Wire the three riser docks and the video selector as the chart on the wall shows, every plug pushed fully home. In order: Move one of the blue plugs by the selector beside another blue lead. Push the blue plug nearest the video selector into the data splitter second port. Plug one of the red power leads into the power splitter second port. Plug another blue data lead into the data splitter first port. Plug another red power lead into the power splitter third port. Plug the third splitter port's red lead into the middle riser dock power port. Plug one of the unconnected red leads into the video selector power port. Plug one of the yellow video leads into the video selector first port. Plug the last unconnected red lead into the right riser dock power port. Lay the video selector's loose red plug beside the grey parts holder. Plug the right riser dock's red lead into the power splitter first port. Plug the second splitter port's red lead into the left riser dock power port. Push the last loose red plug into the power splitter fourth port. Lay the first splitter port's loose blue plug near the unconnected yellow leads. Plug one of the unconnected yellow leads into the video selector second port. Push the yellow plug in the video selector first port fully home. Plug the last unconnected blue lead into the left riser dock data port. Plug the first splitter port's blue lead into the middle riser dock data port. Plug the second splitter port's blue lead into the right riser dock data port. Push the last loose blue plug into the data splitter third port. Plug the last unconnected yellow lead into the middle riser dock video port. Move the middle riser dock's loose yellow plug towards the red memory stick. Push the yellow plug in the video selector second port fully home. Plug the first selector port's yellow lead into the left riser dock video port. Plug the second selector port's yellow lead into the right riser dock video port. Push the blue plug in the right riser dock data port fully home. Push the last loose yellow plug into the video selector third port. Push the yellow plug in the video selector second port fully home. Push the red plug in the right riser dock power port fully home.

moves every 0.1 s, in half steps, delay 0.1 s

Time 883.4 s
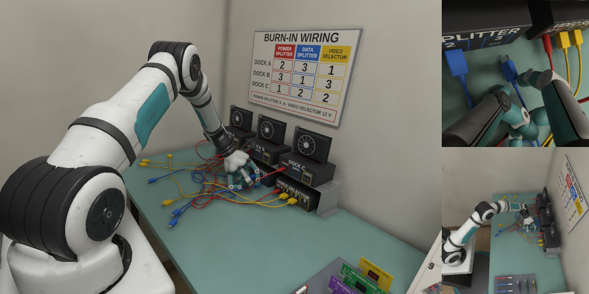C522 R537622463561577483456515411039t500528600i516495647m516522608r484522608l485495646e475512396

hold
hold
hold
hold
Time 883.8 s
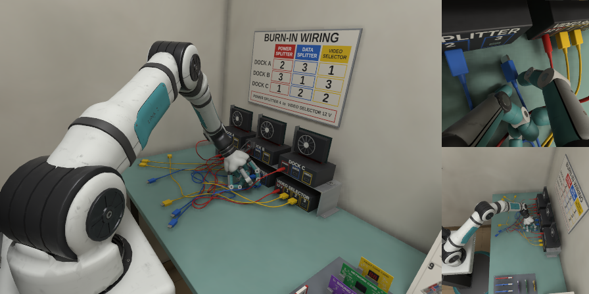C522 R537622463561577483456515411039t500528600i518495647m516522608r484522608l488496646e475512396

hold
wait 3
R500498494510504501500
R501500492520510502500
R501500492524512502500
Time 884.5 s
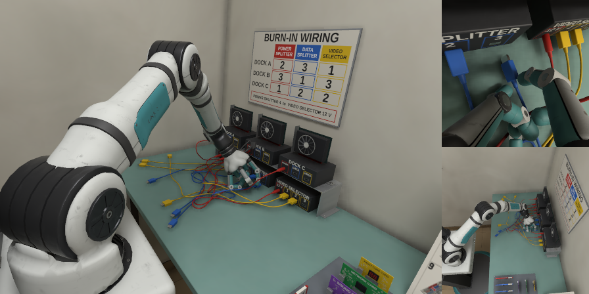C522 R537622463560578485454519413039t500528600i518495647m516522608r484522608l489496646e475509395

R502502494524512502500
R502502494524512502500
R501502492522512502500
R500500494514506501500
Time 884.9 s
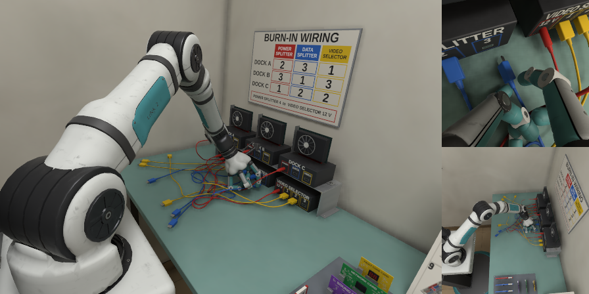C522 R538623462558581494446533423039t500528600i518495647m516522608r485522608l489496646e476505392

hold
hold
hold
R502498500
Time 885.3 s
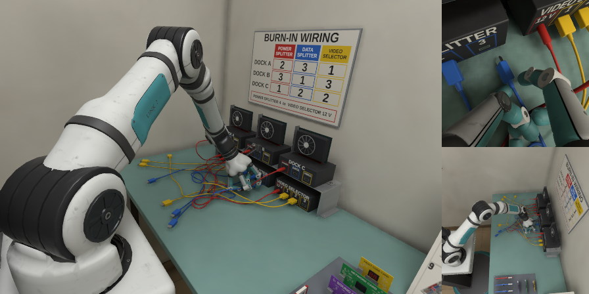C522 R538623462558581496445536425039t500528600i518495647m516522608r485522608l489496646e476505392

hold
hold
hold
Ri491503499
hold
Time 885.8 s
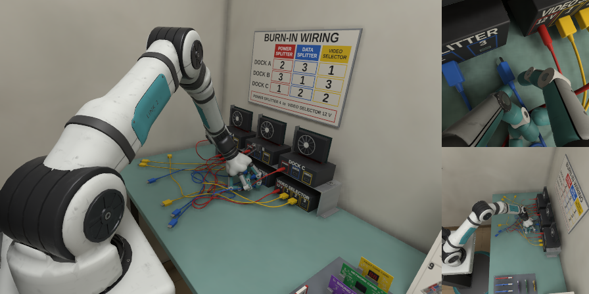C522 R538623462558581496445536425039t500528600i516495647m516522608r485522608l489496646e476505392

Ri491503499
Ri494502499
Ri496501499
Ri496501499
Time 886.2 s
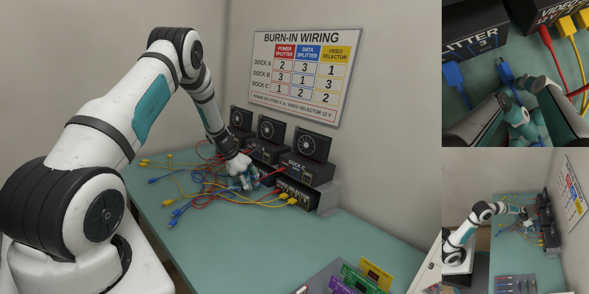C522 R538623462558581496445536425039t500528600i508498646m516522608r485522608l488496647e476505392

Ri495501498
Ri494501497
Ri493501496
Ri492501496l502500500
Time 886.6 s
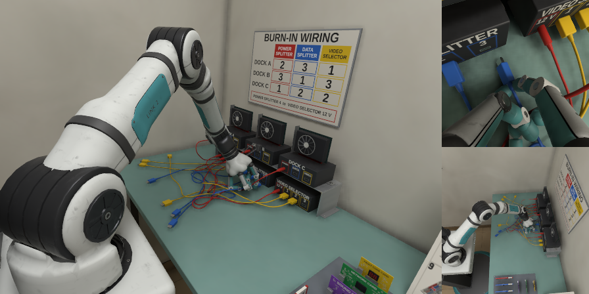C522 R538623462558581496445536425039t500528600i506498646m516522608r485522608l488496647e476505392

Ri492501495
Rl503500500
Ri500500499l507502498
Rl511503496
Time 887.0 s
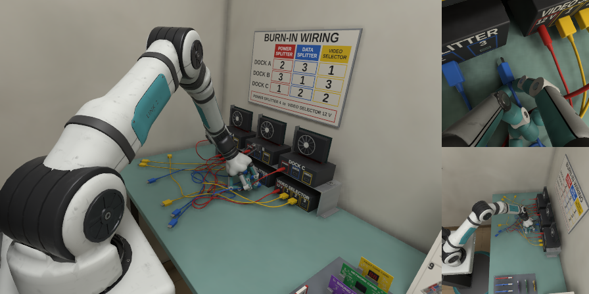C522 R538623462558581496445536425039t500528600i507498646m516522608r485522608l489497647e476505392

Ri498500498l511503496
Ri495499497l513503495
Ri491498496l515504492
Ri487498494l515505490
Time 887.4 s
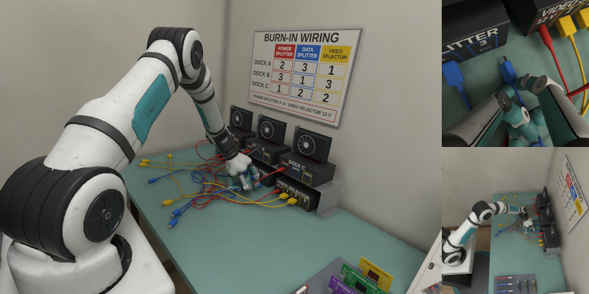C522 R538623462558581496445536425039t500528600i511499647m516522608r485522608l493497647e476505392

Ri483497493l512504491
Ri483495492l510504493
Ri482494491l509503493
hold
